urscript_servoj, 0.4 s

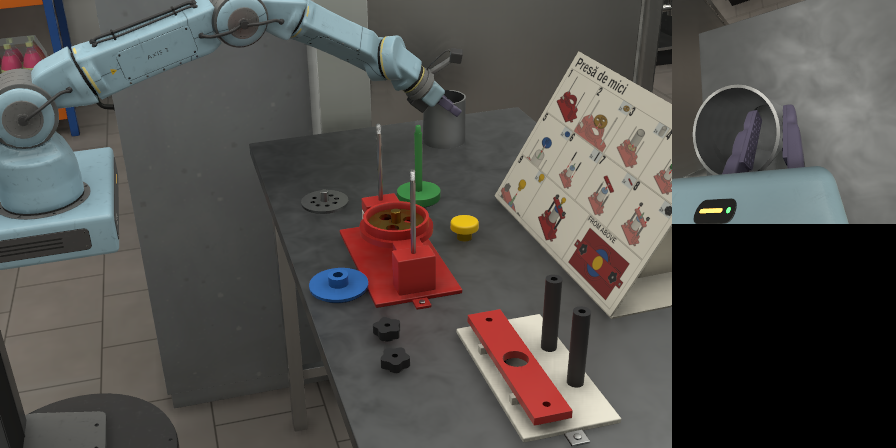R joints -6 69 7 53 139 -16 50, 886 103 80, 75 1 -66, 0 -100 -1, 26. Torso joints 528. Base. Camera 301 -1507 736, 17 86 -47, 97 -22 -5
servoj([-0.1007, 1.2020, 0.1188, 0.9178, 2.4187, -0.2796, 0.8698])
rq_move(162)
set_torso([0.528])
set_base([0.000, 0.000, 0.0000])

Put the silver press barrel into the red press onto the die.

servoj([-0.0987, 1.2121, 0.1254, 0.9025, 2.4197, -0.2856, 0.8656])
rq_move(254)
